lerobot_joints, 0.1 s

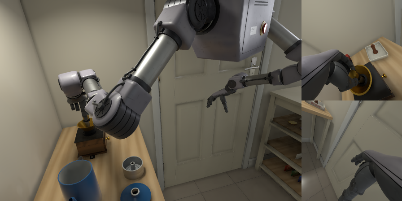R joints -59 -2 131 1 -35 -3, 147 -263 850, 0 0 -100, 100 0 0, 96, tips 15 -12 123, 26 105 124, 5 106 125, -16 106 122, -40 102 103. L joints -5 50 112 55 -63 -9, 457 423 982, -1 2 -100, -91 42 2, 19, tips 16 -29 124, 22 -64 125, 5 -63 125, -12 -42 56, -27 -39 52. Torso joints 554. Base. Camera -295 678 1360, 68 -61 -41, -69 -72 -7
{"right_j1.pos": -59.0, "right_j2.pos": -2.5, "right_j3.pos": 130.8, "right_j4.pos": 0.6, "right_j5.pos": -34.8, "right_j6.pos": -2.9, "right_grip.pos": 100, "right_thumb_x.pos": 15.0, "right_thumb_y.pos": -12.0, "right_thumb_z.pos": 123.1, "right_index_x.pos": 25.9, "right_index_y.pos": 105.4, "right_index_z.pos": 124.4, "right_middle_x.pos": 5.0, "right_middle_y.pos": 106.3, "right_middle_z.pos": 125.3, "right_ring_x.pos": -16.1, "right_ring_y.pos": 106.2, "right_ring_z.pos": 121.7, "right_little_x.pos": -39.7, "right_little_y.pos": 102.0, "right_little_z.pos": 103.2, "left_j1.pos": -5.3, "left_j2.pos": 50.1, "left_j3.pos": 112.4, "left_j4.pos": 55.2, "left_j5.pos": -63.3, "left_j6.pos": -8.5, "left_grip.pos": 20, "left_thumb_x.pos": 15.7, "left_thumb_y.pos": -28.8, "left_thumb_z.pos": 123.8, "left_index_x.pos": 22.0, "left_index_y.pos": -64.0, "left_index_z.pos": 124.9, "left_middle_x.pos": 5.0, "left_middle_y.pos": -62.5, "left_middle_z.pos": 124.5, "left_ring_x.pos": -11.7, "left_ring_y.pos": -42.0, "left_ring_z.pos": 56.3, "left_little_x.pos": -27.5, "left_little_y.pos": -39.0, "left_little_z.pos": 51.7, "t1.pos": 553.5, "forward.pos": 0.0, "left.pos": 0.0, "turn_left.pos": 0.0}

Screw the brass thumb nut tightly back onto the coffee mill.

{"right_j1.pos": -59.0, "right_j2.pos": -2.6, "right_j3.pos": 130.8, "right_j4.pos": 0.5, "right_j5.pos": -34.8, "right_j6.pos": -3.0, "right_grip.pos": 100, "right_thumb_x.pos": 15.0, "right_thumb_y.pos": -12.0, "right_thumb_z.pos": 123.1, "right_index_x.pos": 25.9, "right_index_y.pos": 105.4, "right_index_z.pos": 124.4, "right_middle_x.pos": 5.0, "right_middle_y.pos": 106.3, "right_middle_z.pos": 125.3, "right_ring_x.pos": -16.1, "right_ring_y.pos": 106.2, "right_ring_z.pos": 121.8, "right_little_x.pos": -39.7, "right_little_y.pos": 102.0, "right_little_z.pos": 103.2, "left_j1.pos": 4.5, "left_j2.pos": 50.1, "left_j3.pos": 101.9, "left_j4.pos": 76.8, "left_j5.pos": -75.8, "left_j6.pos": -45.1, "left_grip.pos": 5, "left_thumb_x.pos": 17.4, "left_thumb_y.pos": -54.7, "left_thumb_z.pos": 114.4, "left_index_x.pos": 21.0, "left_index_y.pos": -49.9, "left_index_z.pos": 120.1, "left_middle_x.pos": 5.0, "left_middle_y.pos": -51.2, "left_middle_z.pos": 119.4, "left_ring_x.pos": -11.7, "left_ring_y.pos": -43.0, "left_ring_z.pos": 55.4, "left_little_x.pos": -27.5, "left_little_y.pos": -40.0, "left_little_z.pos": 50.8, "t1.pos": 553.4, "forward.pos": -0.1, "left.pos": 0.0, "turn_left.pos": 0.0}
